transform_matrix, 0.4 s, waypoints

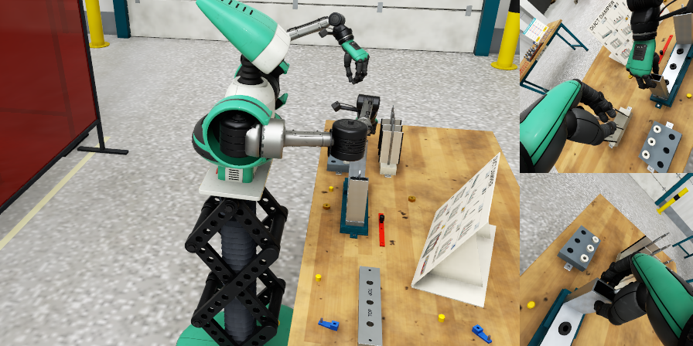R 353 262 179, 1 -1 -100, 2 100 -1, 21, tips 15 27 124, 25 63 126, 6 63 126, -10 43 56, -22 42 51. L 316 429 356, -1 -1 -100, -82 57 0, 4, tips 15 -38 124, 24 -56 125, 6 -57 125, -10 -40 66, -21 -39 60. Base. Camera 289 -1487 1012, -14 86 -49, 99 16 0
right matrix: -1.000 0.018 0.007 0.353 0.018 1.000 -0.008 0.262 -0.007 -0.008 -1.000 0.179; gripper: 0.021; thumb: 0.015 0.027 0.124; index: 0.025 0.063 0.126; middle: 0.006 0.063 0.126; ring: -0.010 0.043 0.056; little: -0.022 0.042 0.051
left matrix: -0.574 -0.819 -0.006 0.316 -0.819 0.574 -0.007 0.429 0.009 0.000 -1.000 0.356; gripper: 0.004; thumb: 0.015 -0.038 0.124; index: 0.024 -0.056 0.125; middle: 0.006 -0.057 0.125; ring: -0.010 -0.040 0.066; little: -0.021 -0.039 0.060
base: 0.000 0.000 0.000

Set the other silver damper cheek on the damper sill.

right matrix: -0.999 0.033 0.006 0.353 0.033 0.999 -0.009 0.262 -0.007 -0.008 -1.000 0.179; gripper: 0.027; thumb: 0.015 0.024 0.124; index: 0.025 0.067 0.126; middle: 0.006 0.067 0.126; ring: -0.010 0.042 0.056
left matrix: -0.562 -0.827 -0.011 0.316 -0.827 0.562 -0.006 0.429 0.011 0.006 -1.000 0.356; index: 0.024 -0.057 0.126; ring: -0.010 -0.040 0.065; little: -0.021 -0.039 0.059
